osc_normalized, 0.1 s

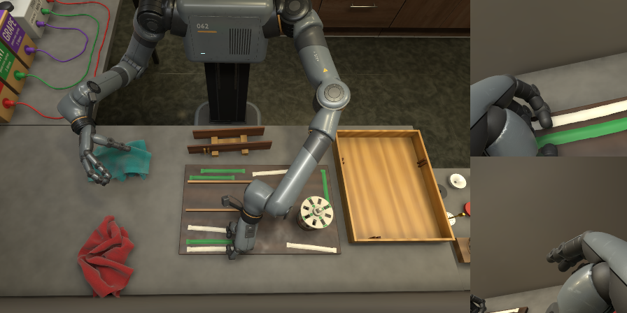R 522 -311 189, 36 81 -47, 92 -23 32, 96, tips 17 -13 122, 29 106 123, 6 107 125, -18 107 121. L 723 20 13, 2 -45 -89, -98 -16 6, 8, tips 17 -29 107, 25 -62 107, 6 -44 75, -13 -40 66. Base. Camera 843 26 945, -41 1 -91, -1 100 2

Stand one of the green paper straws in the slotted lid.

[0.000, 0.000, 0.000, 0.000, 0.000, 0.000, -1.00, 0.000, 0.000, 0.000, 0.000, 0.000, 0.000, 0.000, 0.000, 0.000, 0.000, 0.000, 0.000, -0.002, -0.001, 0.015, 0.000, 0.000, 0.000, 0.87, 0.000, -0.018, 0.001, 0.000, 0.016, -0.006, 0.000, 0.000, 0.000, 0.000, 0.000, 0.000, 0.000, 0.000, 0.000]
